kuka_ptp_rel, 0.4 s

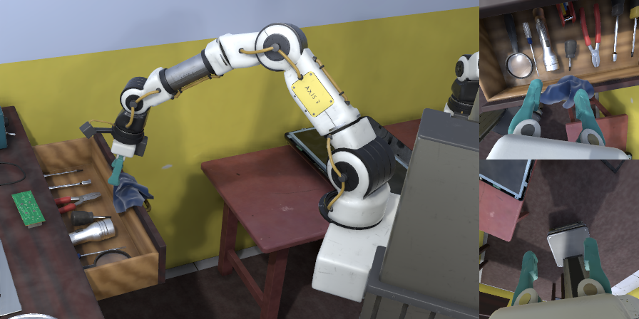R joints -26 26 -1 99 0 55 26, 445 8 391, 0 0 -100, 0 -100 0, 72. L joints 67 44 -31 87 21 42 8, 52 692 343, -11 21 -97, 94 35 -3, 50. Torso joints 505. Camera -1049 112 1226, 80 22 -56, 32 -94 9

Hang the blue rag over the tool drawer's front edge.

L: PTP_REL {A1 5.95, A2 0.28, A3 5.62, A4 -4.23, A5 -0.80, A6 0.90, A7 -16.07}
